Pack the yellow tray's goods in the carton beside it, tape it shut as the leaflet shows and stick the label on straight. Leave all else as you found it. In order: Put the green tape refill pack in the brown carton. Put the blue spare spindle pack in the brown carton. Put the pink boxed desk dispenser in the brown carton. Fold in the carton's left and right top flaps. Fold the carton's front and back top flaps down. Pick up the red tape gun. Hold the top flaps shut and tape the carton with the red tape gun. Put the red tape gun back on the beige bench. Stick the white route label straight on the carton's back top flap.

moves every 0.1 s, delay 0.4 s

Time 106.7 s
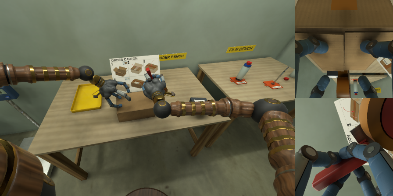C545 R501611407483508598413546481018t500482674i517484673m513519673r490516671e615592326 L457647397560579512431543558093t500555678i552499677m500442678r442500678e350552316 E509545

R483494495501499494500t498522485m489465473
R484495495501499494500t498522485m488465473
R486495495501500494500t498522485i470535478m487465473
R486496495501500494500t499522485
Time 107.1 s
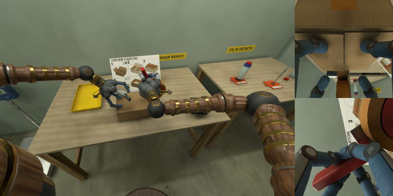C545 R495609406484507598419556483018t500482674i517484673m513519674r489516671e607587331 L457647397560579512431543558093t500555678i553499677m500442678r442500678e350552316 E509545

R486496496501500495500t499522485m486464473r524465480
R486495496501500495500
R486497495501499496500t499522485m485464472
R486499495500499497500
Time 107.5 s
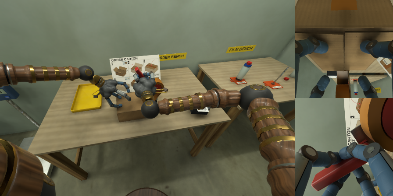C545 R488607404485507599427567484018t500482674i517485673m512519674r489515671e600583335 L457647397560579512431543558093t500555678i553499677m500442678r442500678e350552316 E509545

R485500496500500498500m485464472
R484500496e481502505
R485500495500500501500t500523485m485465472e484503504
R487500495e487505503
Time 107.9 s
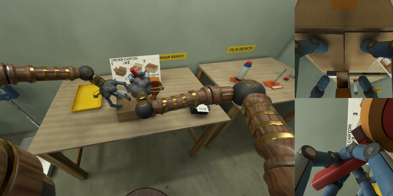C545 R482606403485507599434574485017t500482674i516485673m509519674r489515671e594580338 L457647397560579512431543559093t500555678i553499677m500442678r442500678e351552316 E509545

R492501496e492504502 Lt500504501
Re498505500
hold
Ri472535479m487465472
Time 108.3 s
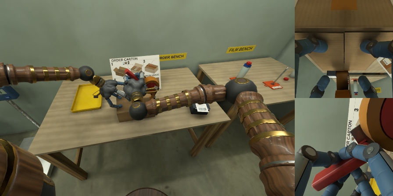C545 R476607402486506599438577486017t500482674i516484673m506518673r489516671e587580340 L457647397560579512431543559093t500555678i555500678m500442678r442500678e351552316 E509545

hold
R500502499 L498497498
R497502499500500502500t501523484m486465472 L495492499
R496502498 L491486507499500502500t500503501i503500500m500499501r499500501
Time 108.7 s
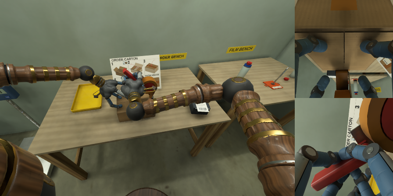C545 R475606402486506599437577486017t500482674i515484673m505518673r488515672e586580340 L457647397560579512431543559093t500555678i555500678m500442678r442500678e351552316 E509545

R496502497501500503500 L488482516499500505500t500502500m500498500
R497502498501500503500 L489482523499500507500e515484515
Rt501523484m486466472 L495490516499500505500m500499500
Rt501524484
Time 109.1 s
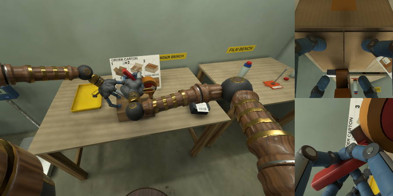C545 R474606402486506599438577486016t500482674i515484673m504518673r488515672e586580340 L455645397560579512431543558097t500558679i558500679m500442678r442500678e350552315 E509545

Rt501524484
Rt501524484
R501498499500500500500t502524484 L501499499
R501498499t502524484m486466472
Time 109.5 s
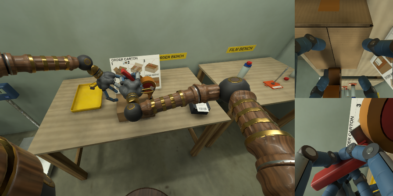C545 R472606401486505599438577487016t500482674i515484672m503518673r488515672e584580340 L451640405554584510428539558100t500560679i559500679m500440679r440500679e354546318 E509545

Rt502524484
Rt502524484
Rt502524483
R500502498500500503500t502524483 L496493515499500505500
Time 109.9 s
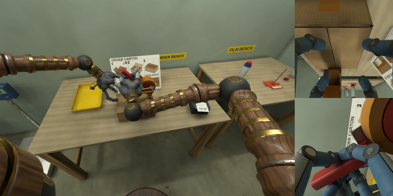C545 R472606401486505599440579488016t500482674i515485673m502518673r487515672e584579341 L451640405554584511428539558100t500560679i559500679m500440679r441500679e354546318 E509545

R497505497501500505500t502524483m486465471 L489483545497500514500e539480537
R490507497t502524483 L494479557496501519500t500499500i498500500m500502500r502500499e556474548
R481507496500500502500t502524483i473535480 L510482544497501517500t500496499i493500499m500507499r507500498e555481543
R472506493500500501500t502524483 L525488528498500514500t500496500i497500500m500503500r503500500e551487535
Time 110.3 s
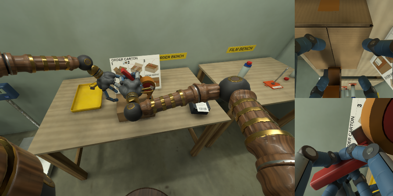C545 R472606401486504599439578488016t500482674i515485673m502518673r487515672e584580341 L450639408551585510427537557100t500560679i560500679m500440679r441500679e356545321 E509545

R467505491500500501500t502524483 L537492517499499512500i497500500m500503500r504500500e553488532
R468505491499500502500t502524483 L547494511499500511500t500500501r500500501e556492531
R470505492499500502500t502524483 L553495509499500511500e554504530
R470506492500500502500t502524483 L555496509499500511500t500496499i494500499m500506499r505500499
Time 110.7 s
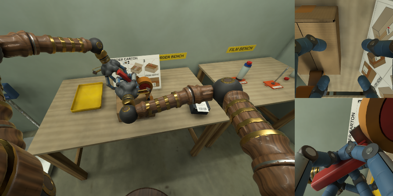C545 R466607400486503599439579489016t500482674i514484672m502518673r487515672e578581341 L450633426532595505421524557095t500558678i556500678m500444678r444500678e372537334 E509545

R469506492500500502500t502524483 L553497509499500511500t500495500i497500500m500503500r503500500
R468506492499499501500t502524483 L549498505499500510500t500495500i496500500m500504500r504500500e560506521
R467507492499499500500t502524483 L543501497499500508500t500496501i498500501m500502501e551504514
R465508491500500500500t502524483 L533504486500500506500t500498500i496500500m500504500r504500500e534502508
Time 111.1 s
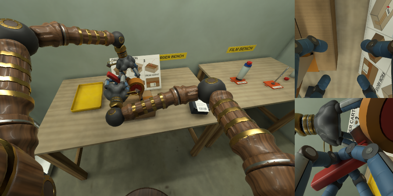C545 R450609397486502599443581490016t500482674i514484673m502518673r487515672e559583343 L473631432514599502418511556091t500556679i554500678m500446678r446500679e401534350 E509545

R463509490500500499500t502524483m485466472 L520509472500500504500i499500500m500501500r501500500e511499502
R462510490500499499500t503524483 L509514461e488504499
R463510491500499499500t503524483 L504517455
R466510492500500499500t503524483 L502519455
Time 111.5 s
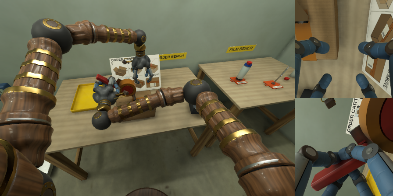C545 R435611394486502599448585491016t500482674i514484673m502518673r487515672e543584341 L491632431501600500417501556081t500550679i550500679m500450679r450500679e421535356 E509545

R472508492500500499500t503525483 L503519460
R476508493500500500500t503525482e475505491 L503519470e489514502
R477508494500499500500t503525482 L502518483e491521504
R476508494500499500500t503525482 L501518492
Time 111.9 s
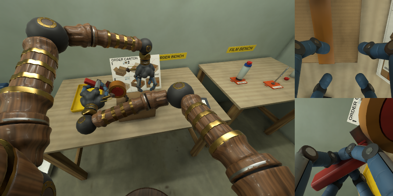C545 R419614391486501599456589493016t500482674i514484673m502518673r487515672e528586338 L494639413500600500417500556080t500550679i549500679m500450679r450500679e415534354 E509545

R476508494500500500500t503525482 L500517497
R481506495499500501500t503525482 L500515498
R491503496t503525482 L501512499
R499501498499500504500t503525482r525465480 L501508499
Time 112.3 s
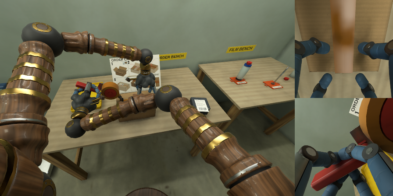C545 R408617389486501599462592494016t500482674i514484673m502518673r487515672e516586333 L495648404500600500417500556080t500550679i549500679m500450679r450500679e411539355 E509545

Rt503525482 L501505499
Rt503525482 Lt500498500i498500500m500502500r502500500
Rt503525482 Lt500495499i493500499m500507499r507500499
Rt503525482 Lt500492498i488500497m500511497r511500497
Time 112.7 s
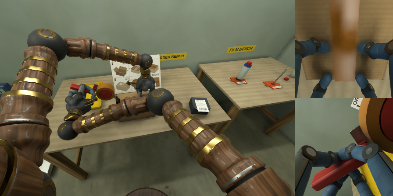C545 R403619388487501599465594494016t500482674i515484673m502518673r487515672e511587331 L495653404500600500417500556080t500550679i550500678m500450678r451500678e411543356 E509545

R501502499500500501500t503522484i477534483m486470477r521467484 Lt500492498m500511497r511500497
R500502499501500494500t503520486i480533486m486473480r518468487 Lt500495499i496500499m500504499r504500499
R500502499502500489500t502518488i481531488m487475482r517469488 Lt500503502i510500503m500491503r490500503
R500502498503500487500t502517489i483530489m488477484r516470489 Lt500505502
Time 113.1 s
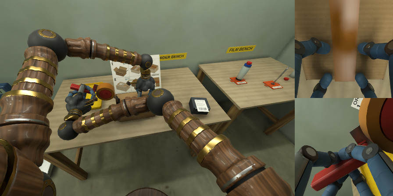C545 R403619388486501599465594494016t500482674i514484673m502518673r487515672e511587331 L494653405500600500417500556073t500548678i544500677m500456677r456500677e411543356 E509545

R500500498502500492500t502516490i484529490m490478485 Lt500505502m499490503
R501499499t502516490i485527490r517472489 Li507500502m499491503r493499502
Rt502515490m493479485r517473489 Lt500503502i507499502m499491503r493499502
R501499499500500500500t502515490m493479486 L501500499500500500500i507499502m500491503
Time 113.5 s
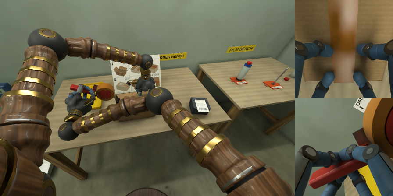C545 R403620388486500599483599498017t500482674i515487673m499518674r484513674e509585331 L494653405499600501417499556072t500548678i544500677m500457677r456500677e412542356 E509545

R501499499t502515491i486526491r516473490 Lt500503501i507499502m500490502r494499502
Rt502515490 L501501499r496500501
Rt502515490m494479486 Lt500500499
Rt502515490 Lt500498499
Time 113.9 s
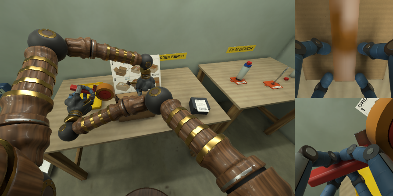C545 R402620388486500599487599498018t500482675i515487674m498519674r484513674e509584331 L495652405499600500417499556079t500550680i550500679m500452679r450500679e412542356 E509545

Rt502515491 Li502500500m499496501r498500500
R500500499501500497500t502515491m495480487
R500501499502500489500t502515491r516474490 Lm499497501r499500500
R499502499503500485500t501515491 Li501500500
R499503498504500484500t501515491m497480487 Lm499498501
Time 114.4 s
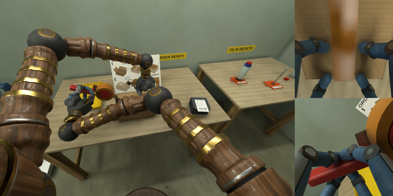C545 R402620387486500599487599498018t500482675i515488674m498519674r483513674e509584330 L495652405500600500417500556084t500551679i551500679m500448679r449500679e411542356 E509545

R499503498503500484500t501515491i487524492m499480487 Li500501500r500500501
R500502498503500484500 Lm499499501r501500500
R500501499503500484500t501515491i488522492m503479487 Li499501500
R500502499503501483500t501514491m506479487 Li498500500m499499501
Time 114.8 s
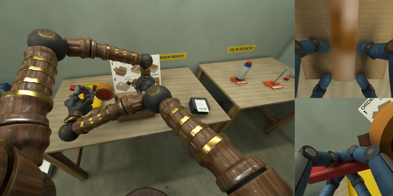C545 R402621388486499599506600502018t500481675i515490674m494519674r481511675e507581330 L495652404500600500417500556083t500550679i552500679m500448679r448500679e411543356 E509545

R499501499503500488500 Lm499500501r502500500
R500500498501500495500i490519493m511479487
Lr502500500
Rm514478486
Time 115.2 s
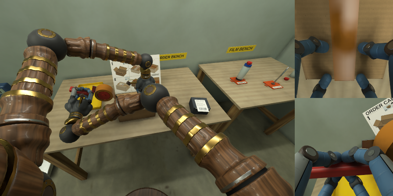C545 R401623387486498599532595507018t500482675i513494674m489520675r478508676e504578328 L495652404500600500417500556082t500550679i552500679m500449679r449500679e411543356 E509545

Lm499500500
Rt499514491m516478486r523479486
hold
Rt499514492m518478486 Lm499501500
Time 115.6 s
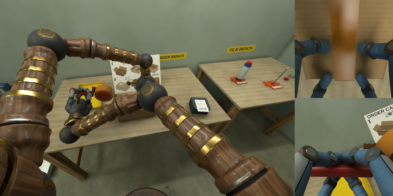C545 R401623387486498599539592508018t500482675i513495673m488520675r477508677e503578328 L495652404500600500417500556081t500550679i550500679m500449679r450500679e411543356 E509545

R502499499t499513492m519478486
Rt498513492i490518494m520478486
Rt498513491m520478485
Rt498513492i490518493m521478485
R501498499501500498500t498513492m522478485r523479487 Lm500502500
R501498499502500494500t498513492e495496498
R500498499502500490500t498513492r524479486
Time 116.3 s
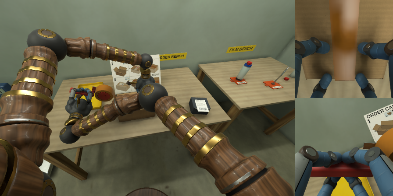C545 R401624387486498599539592508019t500482675i513495674m489520675r477508676e504578328 L495652404500600500417500556081t500550679i550500679m500449679r450500679e411543356 E509545

R500498499502500488500t497513492m523478485
R501498499502500489500t497513492m523478486 Li499499500r500500499
R501498498501500493500t497512492 Lm499503500
Rt497512492
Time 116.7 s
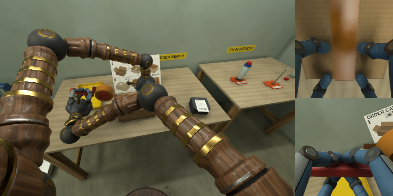C545 R401623387486497599543590509019t500482675i513495674m488521675r477508676e503576328 L495652404500600500417500556081t500550679i550500679m500449679r450500679e411542356 E509545

Rt497512493
R501498499t497512493m524479486 Lr500500501
R500498499t497512493
R498497498500500501500t497512493
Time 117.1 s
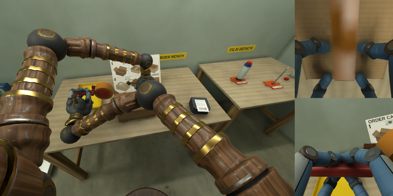C545 R401623387485497599554584511019t500482675i513495674m488521675r477508676e502575327 L495652404500600500417500556081t500550679i549500679m500450679r451500678e411543356 E509545

R495496497500499503500t497512493
R491495497500499505500t497512493 Li501500500m500503499
R488495496499500507500t497511493
R488498496499500506500t497511493 Lr499500500
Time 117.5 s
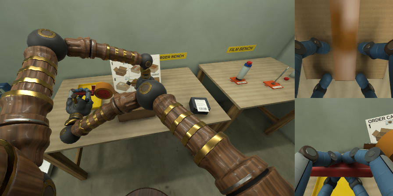C545 R401623387485497599553584511019t500482675i513495674m489521675r477508676e502575327 L495652404500600500417500556081t500550679i549500679m500450679r450500679e411543356 E509545

R490502496499500503500t497511493m524480487 Lm500499500
R492507496500500501500t497511493 Lm500498501
R493511497t497511494 Li501501500
R493513498t497511494
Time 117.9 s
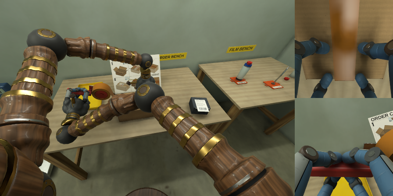C545 R396622386485497599544589509019t500482675i513495674m489521675r477508676e499577325 L495652404500600500417500556078t500550679i550499679m500452678r451499679e411542356 E509545

R492512497t497511494 Li501502501m500498501
R494508497t497511493r525479485 Lm500497501r499501501
R497505498t497511493
R500502498t497511494
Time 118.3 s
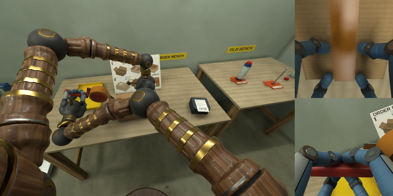C545 R392626385486497599541591509019t500482675i513495674m489521675r477508676e495582322 L495652404500600500417500556078t500550679i550499678m500452678r451499679e411542356 E509545

R501499499t497510494 Lm501497500r499502500
Rt497510494e499497499
R501498499t497510494
Rt497510494
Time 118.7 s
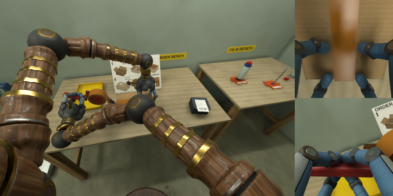C545 R389630385486497599541591509019t500482675i513495674m489521675r477508676e493585320 L495652404500600500417500556079t500550679i549500679m500451679r450500679e412542356 E509545

R502499499t497510494
R508498500500500499500t497510494 Lm500499501
R513499501t497510494
R515499502t497510494
